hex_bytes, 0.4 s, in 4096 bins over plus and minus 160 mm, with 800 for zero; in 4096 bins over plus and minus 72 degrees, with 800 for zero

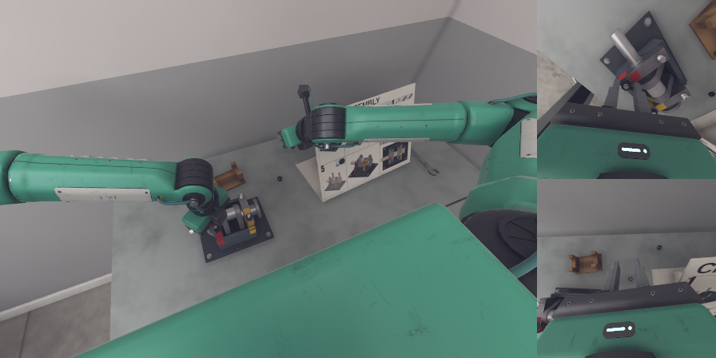R 52 462 493, -36 71 60, 86 -1 51, 25. L -143 555 243, 0 100 0, 49 0 87, 25. Base. Head -22 54. Camera 682, 0 81 58, 100 0 0

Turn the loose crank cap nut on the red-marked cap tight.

800800800800800800C588047F98097FC8027D5C5D800800800800800
